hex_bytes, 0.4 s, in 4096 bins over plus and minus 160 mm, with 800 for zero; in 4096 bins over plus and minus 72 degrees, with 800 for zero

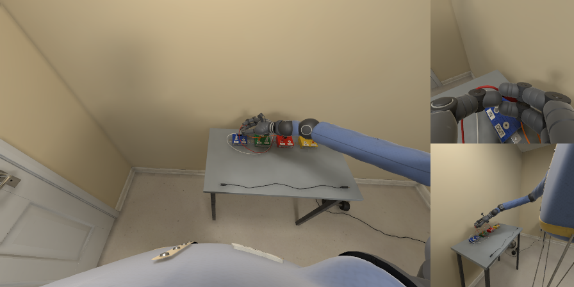R 164 735 683, -65 53 54, 65 1 76, 0, tips 0 -12 159, 15 4 160, -15 5 158. Base. Camera 904, 0 80 60, 100 1 0

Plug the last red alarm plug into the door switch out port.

7088B086A5D29948EFFFF800800800800800800800800800800800800
